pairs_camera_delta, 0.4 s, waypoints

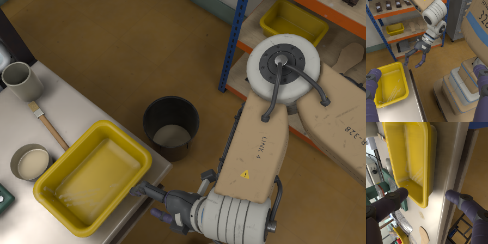R -73 161 648, -70 4 71, 52 70 48, 52, tips 0 -35 146, 0 34 146. L -201 214 289, 70 -20 69, 54 78 -32, 126, tips 0 75 146, 0 -74 147. Camera 1516, 1 -41 -91

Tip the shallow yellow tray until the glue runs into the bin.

R: position x=+3 y=-3 z=-1 rotation rx=+0.6 ry=+0.6 rz=+0.3 grip=+1 thumb thumb_x=+0 thumb_y=+0 thumb_z=+0 index index_x=+0 index_y=+0 index_z=+0 | L: position x=-1 y=+0 z=+0 rotation rx=+0.0 ry=-0.1 rz=+0.0
